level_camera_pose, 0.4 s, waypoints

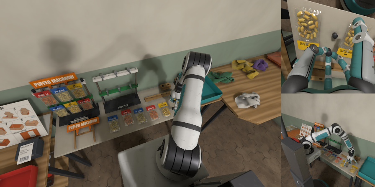R 299 933 635, 0 100 0, -92 0 39, 11, tips 0 -13 145, 95 -31 143, 9 12 146, -7 11 145, -95 -30 143. Base. Camera 1007, 0 79 61, 100 0 0
R575733409500600500408500539011t500500500i500500500m500500500r500500500l500500500 B500500500

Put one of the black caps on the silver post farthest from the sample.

R560714411500600500409501541031t500539461i496501502m478467465r521470468l502501502
